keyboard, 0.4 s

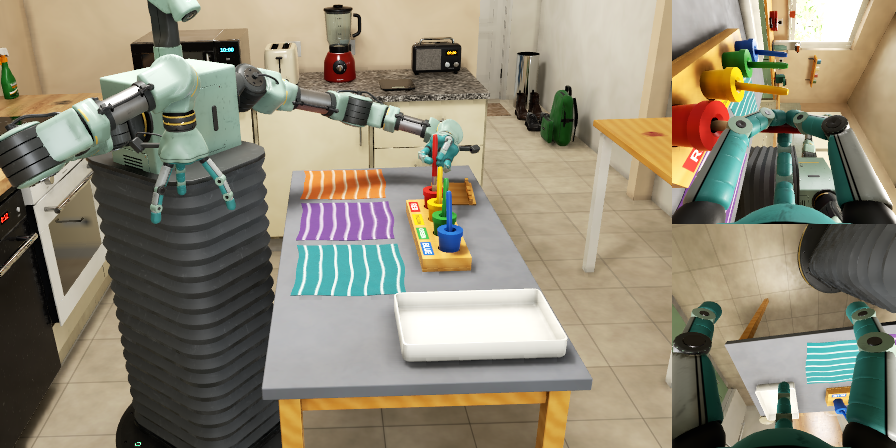R -298 487 1214, 0 100 0, 61 0 80, 142, tips 0 -82 147, 71 41 147, -71 41 147. L 250 578 1684, -25 0 -97, 48 -87 -12, 6, tips 0 10 144, 6 -1 144, -16 -8 147. Base. Camera 739, -1 41 91, 100 3 0

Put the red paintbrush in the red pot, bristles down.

L> a1 f17 x6
